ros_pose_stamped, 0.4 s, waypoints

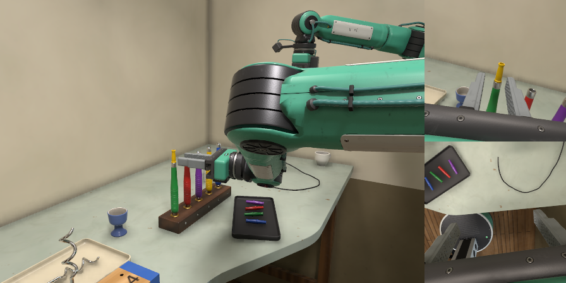R 561 -423 1145, 0 0 -100, 0 -100 0, 110. L 764 -44 998, 99 13 1, 13 -99 0, 31. Camera 356 640 1239, 43 -87 -24, -90 -44 1
right_pose: {position: {x: 0.5614, y: -0.4231, z: 1.1453}, orientation: {x: -1.000, y: 0.001, z: 0.001, w: 0.001}}
right_gripper: {position: 0.1100}
left_pose: {position: {x: 0.7643, y: -0.0439, z: 0.9985}, orientation: {x: -0.704, y: -0.047, z: -0.708, w: 0.044}}
left_gripper: {position: 0.0309}

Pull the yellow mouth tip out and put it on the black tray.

right_pose: {position: {x: 0.5610, y: -0.4236, z: 1.1450}, orientation: {x: -1.000, y: 0.001, z: 0.000, w: 0.000}}
left_pose: {position: {x: 0.7973, y: -0.0474, z: 0.9990}, orientation: {x: -0.704, y: -0.047, z: -0.707, w: 0.044}}
left_gripper: {position: 0.0269}
